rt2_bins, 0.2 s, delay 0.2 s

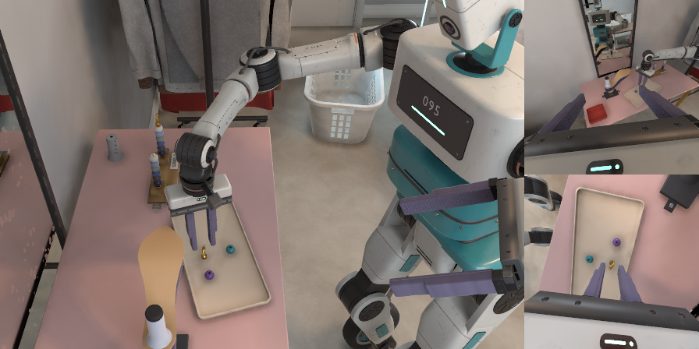R 560 -159 841, 0 0 -100, 100 -8 0, 30. L 416 288 1227, 66 -57 -48, -63 -77 5, 128. Base. Camera 794 652 1774, -32 -68 -66, -91 41 1

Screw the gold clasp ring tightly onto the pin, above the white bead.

0 128 128 122 128 128 128 195 128 128 128 128 128 128 0 128 128 128
